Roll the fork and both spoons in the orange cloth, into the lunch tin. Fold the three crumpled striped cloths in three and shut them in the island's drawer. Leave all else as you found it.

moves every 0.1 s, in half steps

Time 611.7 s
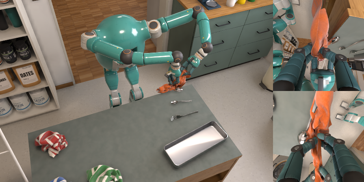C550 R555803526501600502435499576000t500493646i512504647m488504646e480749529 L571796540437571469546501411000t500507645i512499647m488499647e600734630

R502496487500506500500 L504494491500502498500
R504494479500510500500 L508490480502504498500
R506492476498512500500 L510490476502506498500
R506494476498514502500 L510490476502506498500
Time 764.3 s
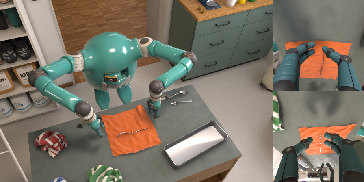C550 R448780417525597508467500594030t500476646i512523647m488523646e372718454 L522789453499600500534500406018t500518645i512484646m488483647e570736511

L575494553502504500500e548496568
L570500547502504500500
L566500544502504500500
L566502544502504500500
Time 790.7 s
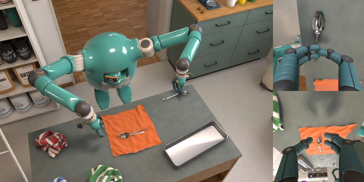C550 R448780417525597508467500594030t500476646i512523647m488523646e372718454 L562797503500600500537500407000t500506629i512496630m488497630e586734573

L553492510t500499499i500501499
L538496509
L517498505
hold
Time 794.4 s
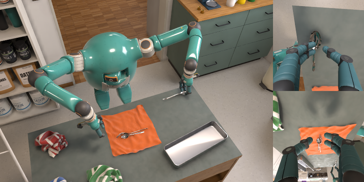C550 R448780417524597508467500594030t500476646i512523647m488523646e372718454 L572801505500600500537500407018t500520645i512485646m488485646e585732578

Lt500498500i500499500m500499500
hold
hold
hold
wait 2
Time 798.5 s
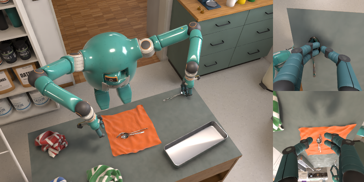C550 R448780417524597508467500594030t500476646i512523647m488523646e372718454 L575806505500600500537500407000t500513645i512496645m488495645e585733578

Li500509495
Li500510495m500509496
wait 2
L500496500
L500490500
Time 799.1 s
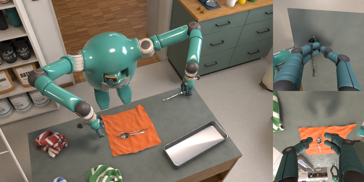C550 R448780417524597508467500594030t500476646i512523647m488523646e372718454 L575806505500600500537500407000t500511644i512496645m488495645e585733578

L500486500
L500484500
L500484500t500492497i500506498
L502484500i500506498
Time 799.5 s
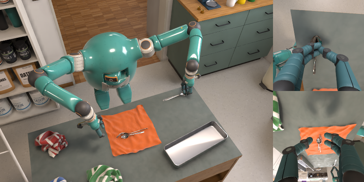C550 R448780417524597508467500594030t500476646i512523647m488523646e372718454 L575803505500600500537500407000t500506642i512500644m488499644e585732579

L502486500t500501503i500496503m500497503
Lt500501503
Lt500499502i500497502
L500500500t500500499i500501500
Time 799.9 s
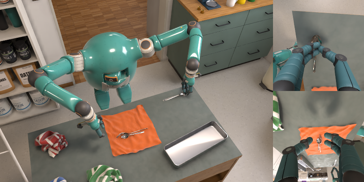C550 R448780417524597508467500594030t500476646i512523647m488523646e372718454 L575801505500600500537500407000t500507645i512496646m488496646e585732579

L500502498507500503500t500502500i500499500m500499500
L501502496515502505500t500507500i500493500m500493500
L501504496520502506500t500510501i500487500m500488500
L501504496520502508500t500510500i500487500m500488500
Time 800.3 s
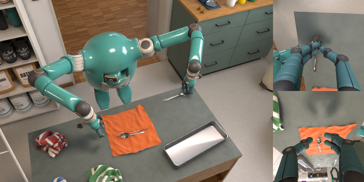C550 R448780417524597508467500594030t500476646i512523647m488523646e372718454 L575801505497600509536510407004t500512645i512491646m488491646e586734573

L501504496522502508500t500506500
L501504496522502506500
L501506496520502506500
L501506496520502508500
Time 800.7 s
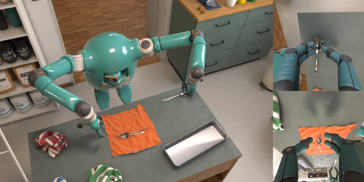C550 R448780417524597508467500594030t500476646i512523647m488523646e372718454 L575802504490596526533528410019t500518645i512482646m488483647e589740562

L501504496522502508500
L501504496522502506500
L500504498515502503500
hold
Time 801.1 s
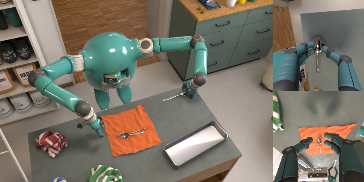C550 R448780417524597508467500594030t500476646i512523647m488523646e372718454 L575803504487591538530541414019t500518645i512482646m488483647e589742556

hold
hold
L500502500
L502506500
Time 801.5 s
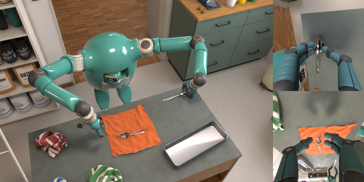C550 R448780417524597508467500594030t500476646i512523647m488523646e372718454 L575803504487591539530541414019t500518645i512482646m488483647e589743556

L502508500
L500508500
L500508500
L500508500
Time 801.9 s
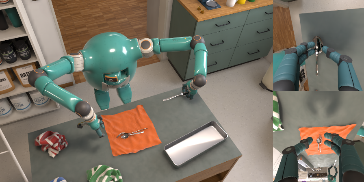C550 R448780417524597508467500594030t500476646i512523647m488523646e372718454 L576805504487591539530541414019t500518645i512482646m488483647e589743556

L500508498
L500508500
L500508500
L500508500
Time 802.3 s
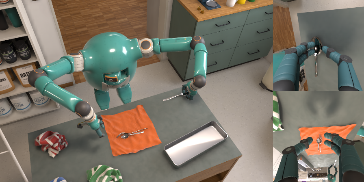C550 R448780417524597508467500594030t500476646i512523647m488523646e372718454 L575807504487591538530541414019t500518645i512482646m488483647e589744556

L500506500
L500500500
Lt500502501
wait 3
L500500500
Lt500496500i500504500m500505500
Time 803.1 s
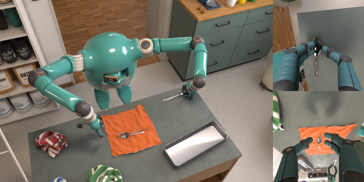C550 R448780417524597508467500594030t500476646i512523647m488523646e372718454 L575807504487591538530541414018t500518645i512482646m488483647e589744555

hold
Lt500495500i500504500m500505500
Lt500495500i500504500m500505500
Lt500495500i500504500m500505500
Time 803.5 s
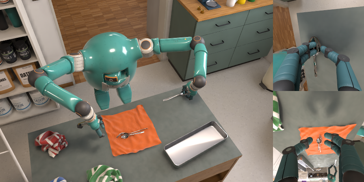C550 R448780417524597508467500594030t500476646i512523647m488523646e372718454 L575807504487591538530541414007t500512645i512487646m488489647e589744555

Lt500495500i500504500m500505500
Lt500495500i500504500m500505500
Lt500495500i500504500m500505500
Li500505500
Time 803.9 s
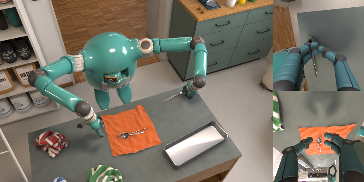C550 R448780417524597508467500594030t500476646i512523647m488523646e372718454 L576807504487591539530541414000t500507646i512492646m488494647e589744555

Li500505500
Lt500496498i500503499m500504498
Lt500494497i500503498m500505497
Lt500493497i500503498m500505498
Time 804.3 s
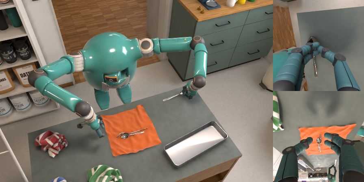C550 R448780417524597508467500594030t500476646i512523647m488523646e372718454 L575807504487591539530541414000t500505645i512495646m488496646e589744555

Lt500493497i500504498m500506498
Lt500493497m500506498
L498496502498498500500
L495480505491498498500t500500499i500499500m500500499
L491470506485496495500t500509501i500492501m500491500
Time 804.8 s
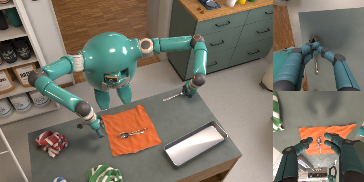C550 R448780417524597508467500594030t500476646i512523647m488523646e372718454 L575804504488593534532536412000t500504645i512494646m488496646e589742557

L487474505481496496500t500514501i500488501m500487500
L483486505479496498500
L478494504477494498500
L474498503475494499500
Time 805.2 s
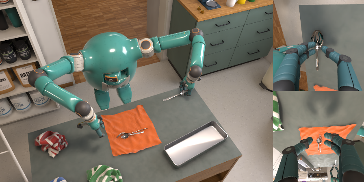C550 R448780417524597508467500594030t500476646i512523647m488523646e372718454 L571801505489598518536521409016t500517646i512484647m488484646e588737567

L467498500476496501500
L463498499476494501500
L459498498476494501500
L461498499480496500500
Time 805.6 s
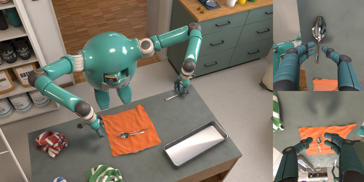C550 R448780417525597508467500594030t500476646i512523647m488523646e372718454 L562801504490599500539504408017t500518646i512483647m488483646e586733576

L478500500488498500500
hold
hold
hold
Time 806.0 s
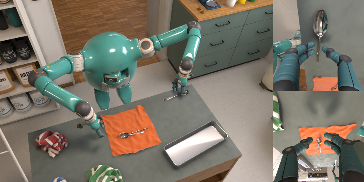C550 R448780417524597508467500594030t500476646i512523647m488523646e372718454 L561801504489599496540501408017t500518646i512483647m488483646e585732578

hold
hold
L502500500
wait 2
L496508499506502487500
